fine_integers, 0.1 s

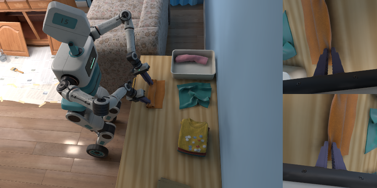R 500 -76 24, 49 23 -84, 87 0 50, 11. L 500 98 24, 49 -23 -84, -87 0 -50, 11. Base. Camera 768 -1082 1493, -18 58 -79, 98 14 -11
50024,-7566,2437,19451,20609,7644,1093,49967,9798,2376,-19412,20644,-7643,1054,0,0,0

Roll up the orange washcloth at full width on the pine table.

49098,-7553,2571,19697,20843,7212,824,49028,9869,2372,-19768,20814,-7288,812,2,0,0
